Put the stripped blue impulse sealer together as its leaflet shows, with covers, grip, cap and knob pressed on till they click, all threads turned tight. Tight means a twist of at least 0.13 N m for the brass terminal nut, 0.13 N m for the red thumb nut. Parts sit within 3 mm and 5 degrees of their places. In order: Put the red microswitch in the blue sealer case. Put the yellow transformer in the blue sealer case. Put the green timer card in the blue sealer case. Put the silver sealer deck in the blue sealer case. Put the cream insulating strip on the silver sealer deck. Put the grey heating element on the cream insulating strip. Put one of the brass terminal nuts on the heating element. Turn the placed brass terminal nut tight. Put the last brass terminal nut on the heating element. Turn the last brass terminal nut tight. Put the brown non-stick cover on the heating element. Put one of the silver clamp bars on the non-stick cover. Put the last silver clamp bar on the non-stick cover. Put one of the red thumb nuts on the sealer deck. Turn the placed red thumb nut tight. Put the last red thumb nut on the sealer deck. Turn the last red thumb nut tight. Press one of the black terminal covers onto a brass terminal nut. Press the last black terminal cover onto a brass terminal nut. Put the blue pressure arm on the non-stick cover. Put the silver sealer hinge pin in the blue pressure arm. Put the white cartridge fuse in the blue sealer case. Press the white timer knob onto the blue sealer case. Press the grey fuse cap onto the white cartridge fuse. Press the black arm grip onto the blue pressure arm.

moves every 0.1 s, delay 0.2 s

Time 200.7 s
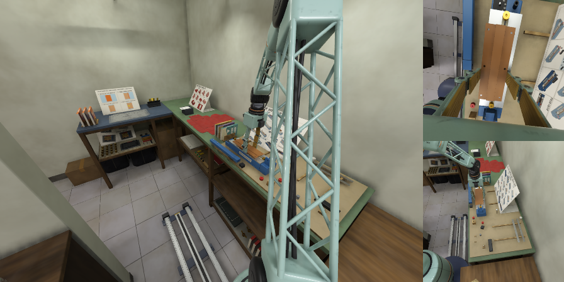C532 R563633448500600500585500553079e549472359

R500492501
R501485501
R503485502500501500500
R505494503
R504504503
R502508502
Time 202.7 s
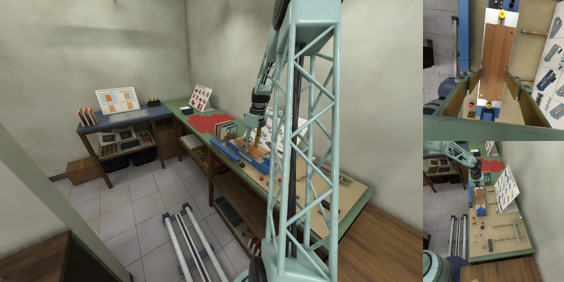C532 R565634449500600499585501552079e550473361

hold
hold
R500500500500500500510
R500500500500500500507
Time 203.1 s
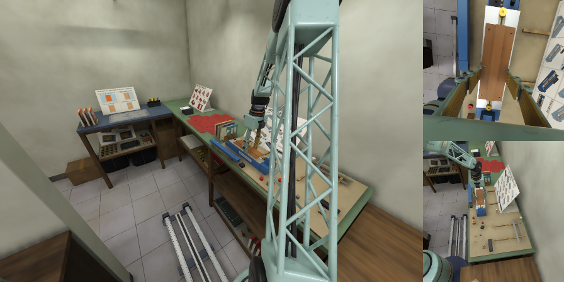C532 R564636449500600499585500552079e550474362

hold
hold
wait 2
R506494498
R514487495500500500460
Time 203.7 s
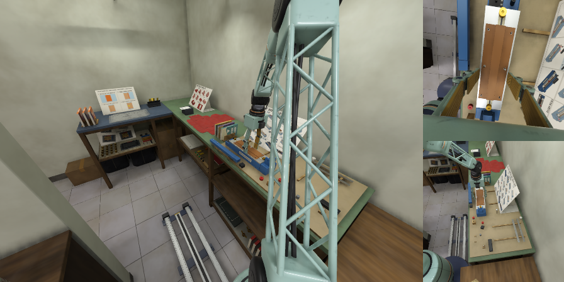C532 R565636449500600499585500552086e550474362

R528483490500500500460
R539486485500500500460
R549490482500500500467
R553492480
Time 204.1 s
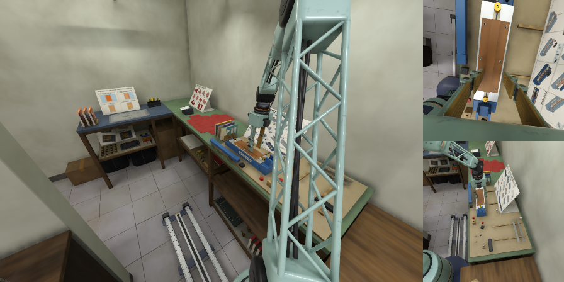C532 R570632447500600499585500552063e553472358

R554496480
R554498480
R555499480
R555500480
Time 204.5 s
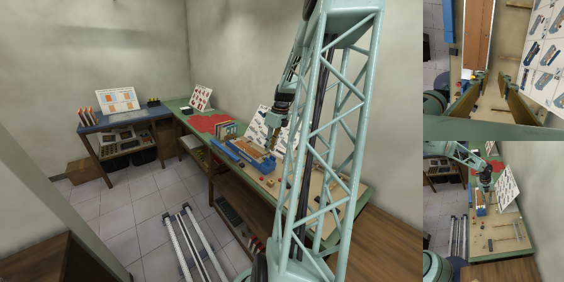C532 R594628438499600500585501552030e563469352

R555502480
R555503480
R555504480
R554505480
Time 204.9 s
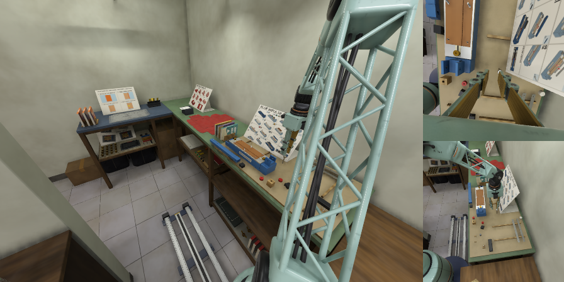C532 R616628430499600500585501552030e574470348

R554507480500499498500
R554508481
R554510481
R553512481
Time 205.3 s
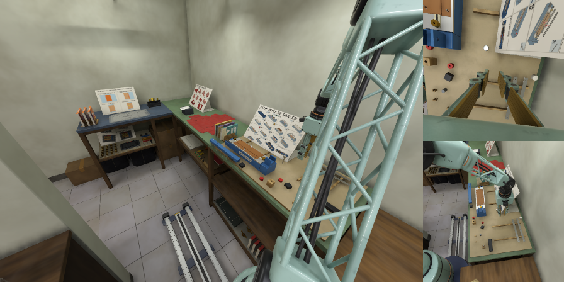C532 R639631421498600501585501553030e586472345

R553515481
R551517481
R544521484
R535522487
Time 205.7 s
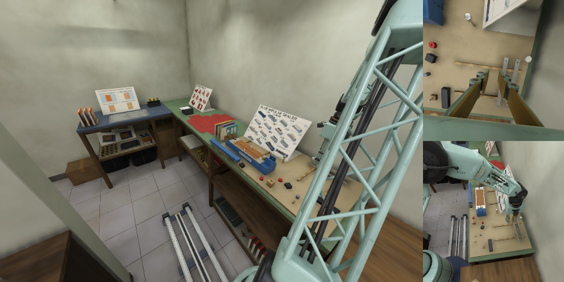C532 R660636414498600500585501553030e599477343

R522520492
R512516497
R504510499
R502506500
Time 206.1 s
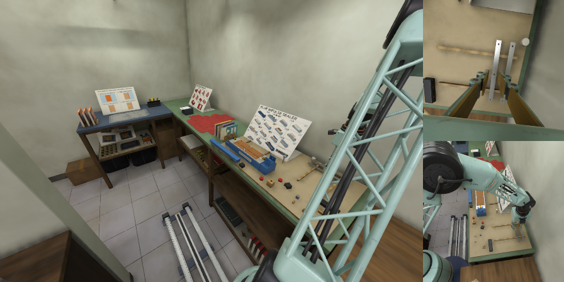C532 R672643409498600500585501553030e610483344

R500503500
hold
hold
hold
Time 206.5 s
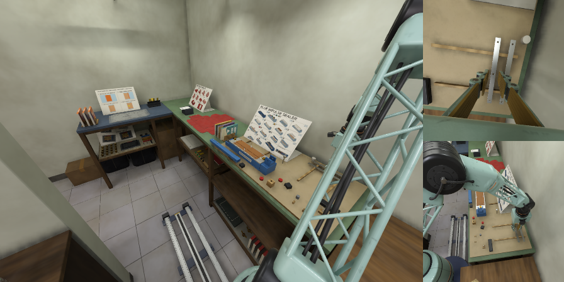C532 R674646408500600500585500553030e611484345

hold
R500505500
R500510500
R500512500
R500508499
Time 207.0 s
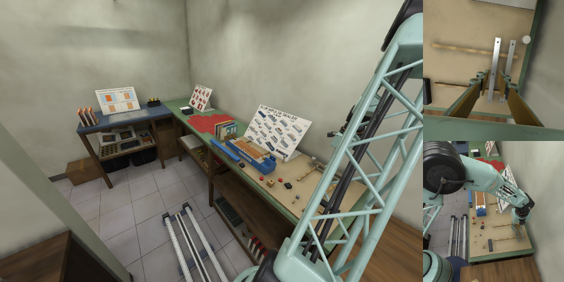C532 R674646409500600500585500553030e611484345

hold
R500501500
hold
R500500500500500500478
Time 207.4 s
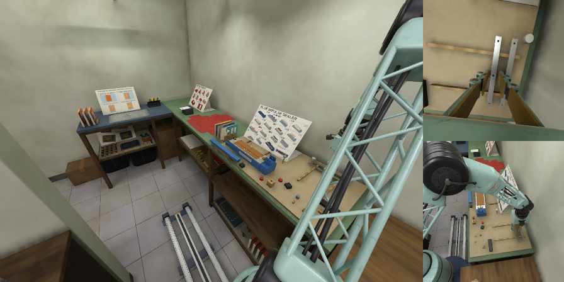C532 R674650408500600500585500553030e612486346

hold
hold
hold
hold
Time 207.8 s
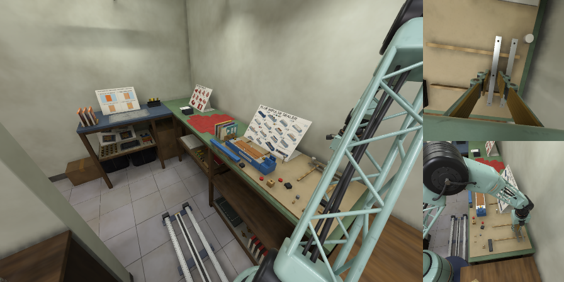C532 R674650408500600500585500553027e612486346

hold
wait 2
R498491500
R494480500
R485468501
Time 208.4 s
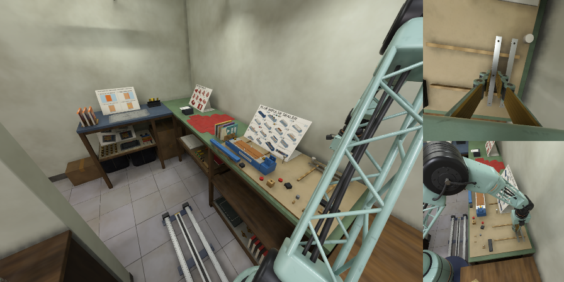C532 R674650408500600500585500553016e612486346

R474463503
R463463505
R455466508
R450473510
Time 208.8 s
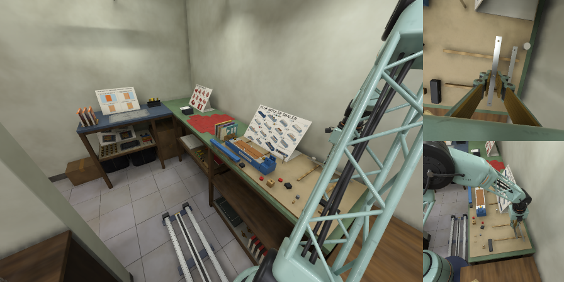C532 R666637409501600501585499553016e605479342

R448477512499500502500
R447481514
R447483517
R447486519
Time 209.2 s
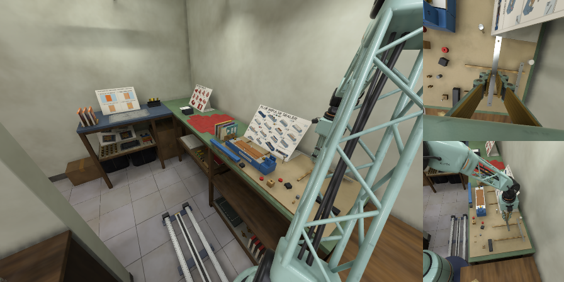C532 R648627413502600500585498553016e590470339

R447488520
R447491522
R447492524
R447494526
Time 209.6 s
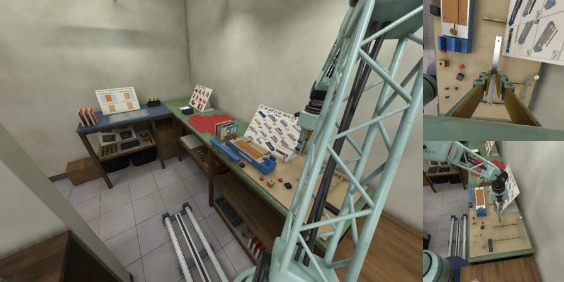C532 R624621421502600500585499553016e577465339

R448496528
R450499529
R450501531500501502500
R451503532
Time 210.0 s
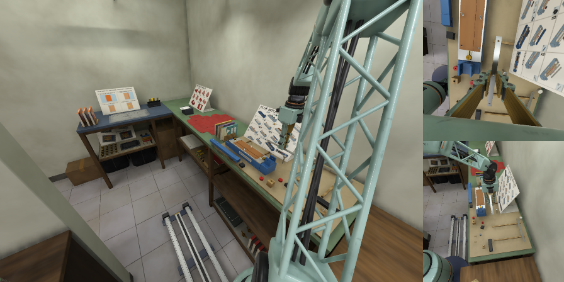C532 R605618430502600500585499553016e567464342

R452505534
R455509535
R457514536
R464519533
